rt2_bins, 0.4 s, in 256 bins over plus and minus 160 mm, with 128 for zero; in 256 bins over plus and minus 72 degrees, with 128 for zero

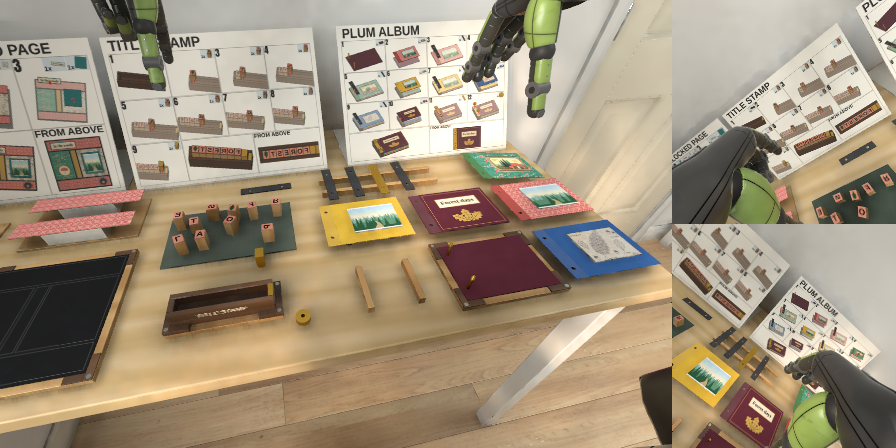R 420 -327 278, 0 0 -100, 100 0 0, 96, tips 15 -12 123, 21 106 124, 4 106 125, -13 107 122, -28 104 102. L 586 66 290, 0 0 -100, -100 1 0, 67, tips 15 10 124, 15 -100 125, 6 -44 75, -10 -40 66, -21 -39 60. Base. Camera 102 -25 416, 70 -21 -68, -28 -96 0

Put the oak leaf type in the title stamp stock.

0 128 128 128 128 128 128 0 128 128 128 128 128 128 128 128 128 128 128 128 128 128 128 128 123 89 128 128 121 156 128 117 128 128 141 128 128 128 128 128 128 128 128 128 128 128 128 128
